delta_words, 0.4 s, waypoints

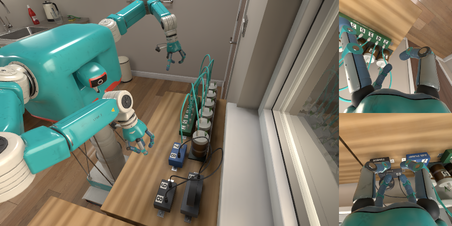R -113 509 390, 25 96 -7, 91 -21 36, 32, tips 0 -23 123, 23 0 123, 0 22 123, -22 0 123. L 28 424 924, 18 98 -4, -82 18 54, 26, tips 0 20 111, 95 0 110, 0 -20 111, -96 0 108. Base. Camera 672, -2 66 75, 100 4 0

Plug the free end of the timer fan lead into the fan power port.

done
